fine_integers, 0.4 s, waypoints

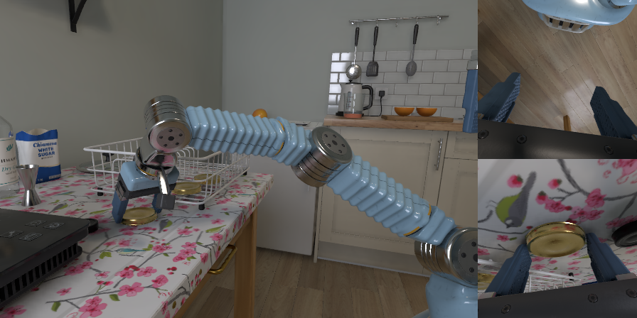R 643 -514 21, 15 -55 -82, 97 26 0, 74. L 309 -44 223, 0 0 -100, 0 100 0, 94. Camera 733 95 242, -46 -87 -19, -89 46 2
64259,-51386,2051,15923,20733,-5011,7423,30933,-4447,22296,14,-31412,-5,9400

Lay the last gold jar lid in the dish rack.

63707,-50098,5106,15988,20584,-5004,6441,30921,-4439,22302,13,-31422,11,9400
